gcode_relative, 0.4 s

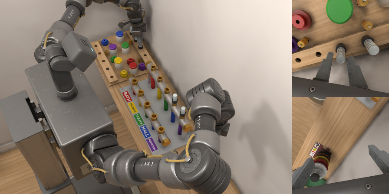R 406 -335 387, 0 0 -100, 76 65 0, 110. L 580 470 80, 10 -7 -99, 61 79 0, 30. Base. Camera -54 -722 1422, 28 51 -81, 87 -50 -1

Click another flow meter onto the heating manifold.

T2 G91 G1 X0.3 Y0.4 Z-20.3
